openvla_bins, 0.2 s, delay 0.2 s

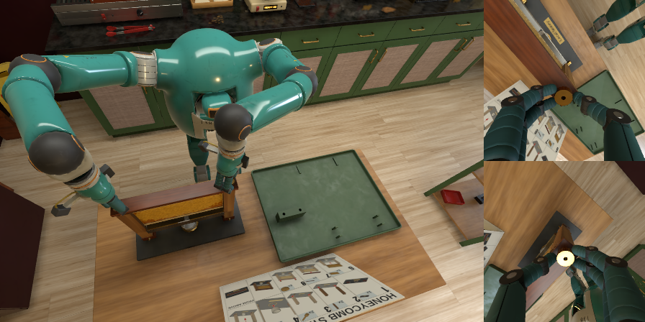R -317 109 587, -5 52 85, -83 -50 25, 24, tips 0 -20 145, 12 20 146, -12 21 146. L -32 51 645, -6 53 85, 42 -75 50, 24, tips 0 21 145, 12 -20 146, -12 -19 146. Base. Camera 1742, 6 -53 -85

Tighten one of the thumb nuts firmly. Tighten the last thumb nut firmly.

128 127 128 132 92 69 66 128 128 128 128 129 128 128 128 128 127 128 127 133 84 57 68 128 128 129 128 128 128 128 128 129 128 128 128
